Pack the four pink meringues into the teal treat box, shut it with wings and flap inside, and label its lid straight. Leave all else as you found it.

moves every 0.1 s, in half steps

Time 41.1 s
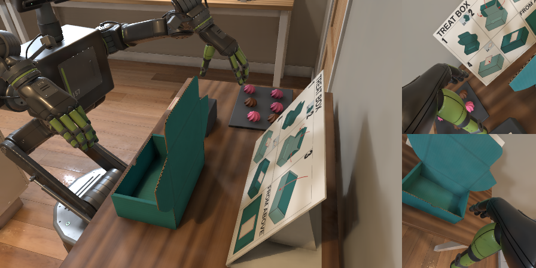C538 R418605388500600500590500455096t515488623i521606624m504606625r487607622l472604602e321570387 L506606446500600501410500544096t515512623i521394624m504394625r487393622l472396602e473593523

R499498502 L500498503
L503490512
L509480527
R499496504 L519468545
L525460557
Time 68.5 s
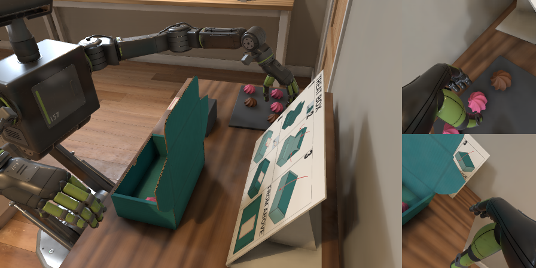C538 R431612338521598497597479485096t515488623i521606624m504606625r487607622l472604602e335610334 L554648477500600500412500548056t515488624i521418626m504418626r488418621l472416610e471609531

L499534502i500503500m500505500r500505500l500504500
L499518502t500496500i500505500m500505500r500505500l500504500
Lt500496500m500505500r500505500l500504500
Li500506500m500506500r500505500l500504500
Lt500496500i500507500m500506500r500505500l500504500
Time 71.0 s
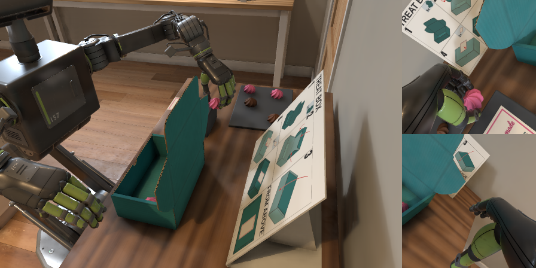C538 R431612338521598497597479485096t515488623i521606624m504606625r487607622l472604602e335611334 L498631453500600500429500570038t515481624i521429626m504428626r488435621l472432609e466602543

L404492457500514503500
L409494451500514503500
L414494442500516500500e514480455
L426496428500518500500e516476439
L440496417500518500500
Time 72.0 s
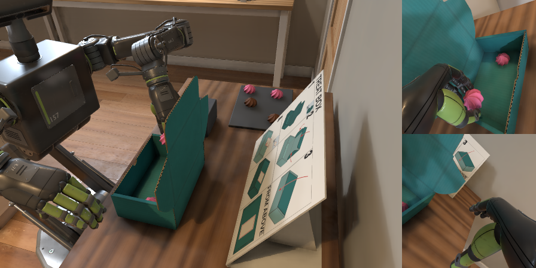C538 R431612337521598497597479485096t515488623i521606624m504606625r487607622l472604602e335611334 L467630410500600501455499589038t515481624i521429626m504428626r488435621l472432609e472597507

L483498449497510500500e495494454
L493498477498506499500m501503499
L498498496
hold
hold
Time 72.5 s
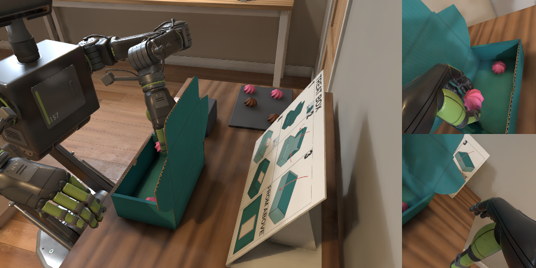C538 R431612337521598497597479485096t515488623i521606624m504606625r487607622l472604602e335611334 L465630405500600500458500591038t515482624i521429626m504429625r488435621l472432609e471596501

hold
hold
hold
L499498504
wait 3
L502520504
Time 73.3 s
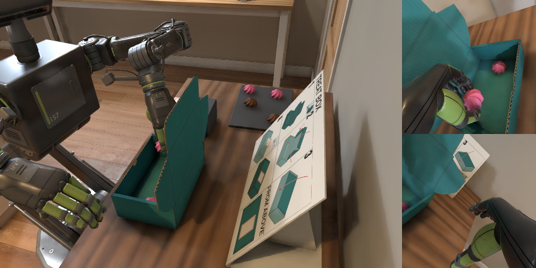C538 R431612337521598497597479485096t515488623i521606624m504606625r487607622l472604602e335611334 L465630405500600500458500591038t515482624i521429626m504429625r488435621l472432609e471596501

L502544504
L504564505
L504572505
L501568506
L499554504
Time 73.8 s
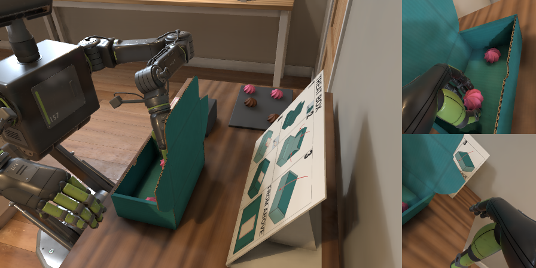C538 R431612337521598497597479485096t515488623i521606624m504606625r487607622l472604602e335611334 L466648406500600500458500591038t515482624i521429626m504429625r488435621l472432609e473605503

L500542503
L500532503499498502500t500496500i500502500m500502500
L499518502t500499500i500501500m500501500e500502500
Lt500501500i500499500m500499500r500499500l500499500e500496500
Lt500503500i500497500m500496500r500496500l500496500
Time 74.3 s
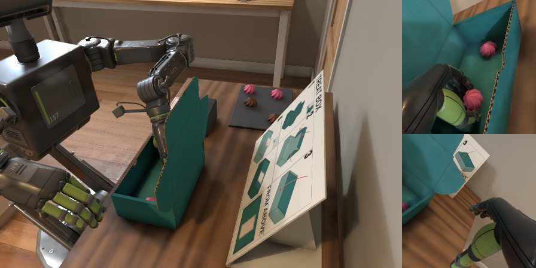C538 R431612337521598497597479485096t515488623i521606624m504606625r487607622l472604602e335611334 L466654406499600500457500590040t515483624i521428626m504428626r488434621l472432609e473608503

Lt500505500i500495500m500494500r500494500l500494500
L500498503t500506500i500491500m500492500r500488500l500486500
Lt500503500i500494500r500488500
Lt500501500
Lt500499500
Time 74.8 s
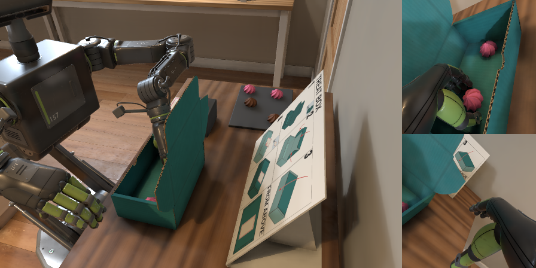C538 R431612337521598497597479485096t515488623i521606624m504606625r487607622l472604602e335611334 L466654406499600500457500591053t515488624i521420626m504419626r488419621l472417610e473609503

hold
Lt500499500
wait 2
L499470502
L499438502
L498412503501502498500
L496400505t500504500i500496500m500496500r500496500l500496500
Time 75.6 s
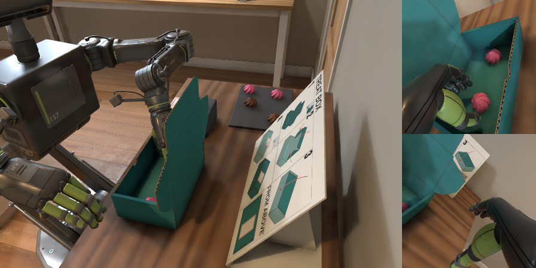C538 R431612337521598497597479485096t515488623i521606624m504606625r487607622l472604602e335611334 L466643406500600500458500591053t515487624i521420626m504419626r488419621l472417610e473603503

L501410516498496499500
L506432532498490499500e494462521
L515462562500482500500e496472548
L523486588502474501500
L527500603500468500500
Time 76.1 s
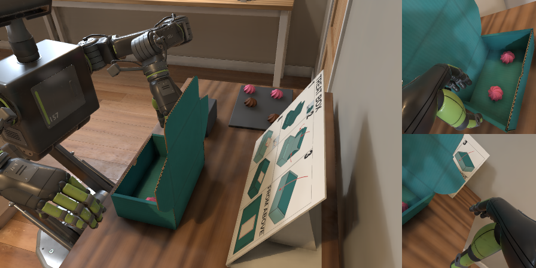C538 R431612337521598497597479485096t515488623i521606624m504606625r487607622l472604602e335610334 L469628418500600500446500584060t515491624i521416626m504415626r488415621l472413610e472595513

L530502606500468500500
L533504606500470500500
L538504602502472501500e480508588
L547506599502476501500e476510585
L554506597500480500500e471514581
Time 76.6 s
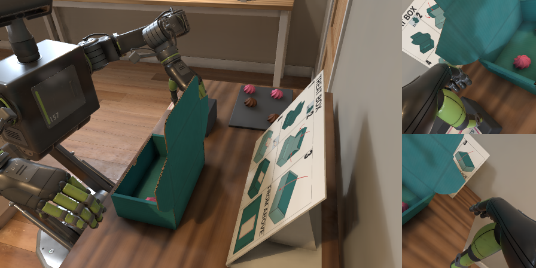C538 R431612337521598497597479485096t515488623i521606624m504606625r487607622l472604602e335611334 L480629446500600500425500567060t515491624i521416626m504415626r488415621l472413610e467598538

L559508593500486500500
L566508588503490500500
L570508584503492500500
L571508582500492500500
L571508582500492500500
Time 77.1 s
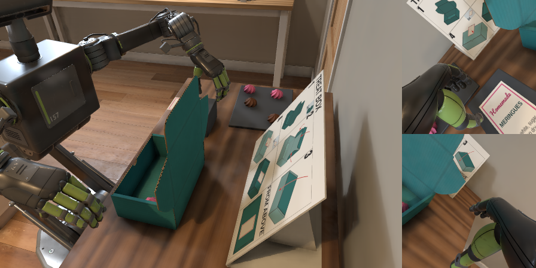C538 R431612338521598497597479485096t515488623i521606624m504606625r487607622l472604602e335611334 L498632469500600500419500558060t515491624i521416626m504415626r488415621l472413610e459604555

L572508580500494500500
L574508582501494498500
L574508582500494497500e479504524
L572508580498494499500
L572508580500492500500
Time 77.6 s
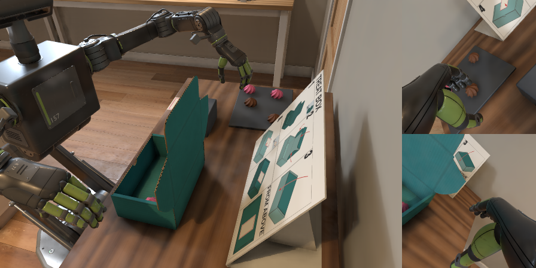C538 R431612338521598497597479485096t515488623i521606624m504606625r487607622l472604602e335612334 L519635491500600500416500554060t515491624i521416626m504415626r488415621l472413610e454607563

L570508579501492498500
L567508577501494498500
L555506563
L538504542500496500500
L519502522
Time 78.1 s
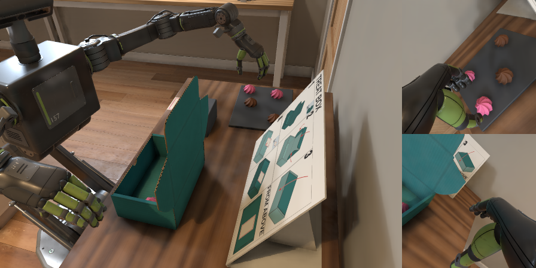C538 R431612338521598497597479485096t515488623i521606624m504606625r487607622l472604602e335611334 L535638509499600500413499549060t515491624i521416626m504415626r488415621l472413610e454608563

L505498506
hold
hold
hold
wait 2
L497496498
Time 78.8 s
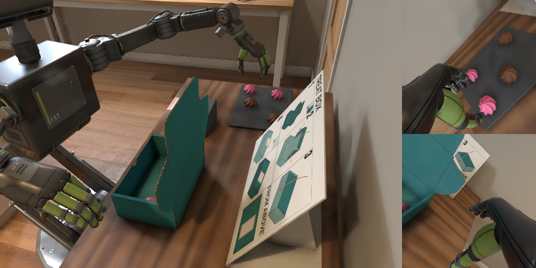C538 R431612338521598497597479485096t515488623i521606624m504606625r487607622l472604602e335611334 L536638510500600500413500549060t515491624i521416626m504415626r488415621l472413610e454608562

hold
hold
hold
L496520499498500499500
L491540498
L492548501
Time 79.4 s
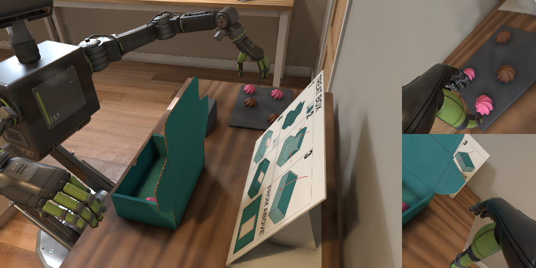C538 R431612338521598497597479485096t515488623i521606624m504606625r487607622l472604602e335611334 L535642509500600500413500549060t515491624i521416626m504415626r488415621l472413610e453610564

L496546502t500494500i500504500m500505500r500505500l500504500e493508510
L497542500e496504505
L498534499t500494500i500504500m500505500r500505500e496506505
L498520499t500496500i500505500m500505500r500505500l500503500e496502502
Lt500496500i500505500m500506500r500505500l500504500e499500502
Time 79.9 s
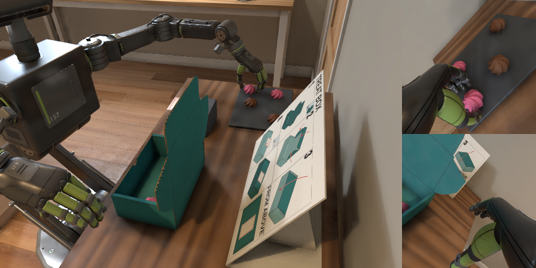C538 R431612338521598497597479485096t515488623i521606624m504606625r487607622l472604602e335611334 L535652510500600500413500549048t515484624i521421626m504421626r488421621l472418610e452611565

L499498502i500505500m500506500r500505500
Lt500496500i500506500m500506500r500505500l500503500
Lt500496500i500507500m500506500r500505500l500504500
Lt500501500i500506500m500501500r500505500
Lt500498499i500502499m500501499r500506500l500509500
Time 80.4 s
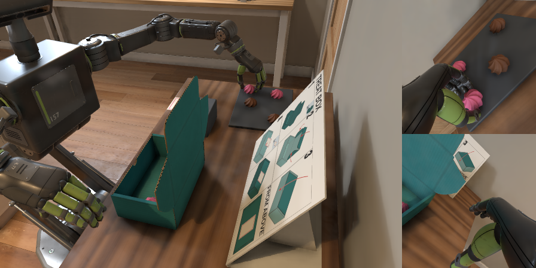C538 R431612338521598497597479485096t515488623i521606624m504606625r487607622l472604602e335611334 L535652510500600500413500549039t515482625i521429626m504428626r488429621l472424610e452611565

Lt500493499i500502499m500501499
L498492499m500502499
L498470499t501495500l501503500
L497444498
L489426489
